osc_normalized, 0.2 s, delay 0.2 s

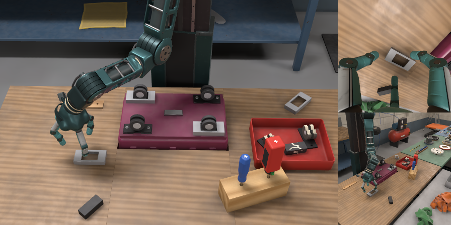R 399 -255 75, 0 0 -100, -13 99 0, 82, tips 0 -50 152, 43 25 153, -42 24 153. Base. Camera 1216 163 1096, -69 -11 -72, -15 99 -1

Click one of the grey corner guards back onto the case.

[0.010, 0.013, -0.045, 0.000, 0.000, 0.000, -0.01, 0.000, 0.034, 0.000, -0.031, -0.021, 0.005, 0.024, -0.018, 0.003, 0.000, 0.000, 0.000]
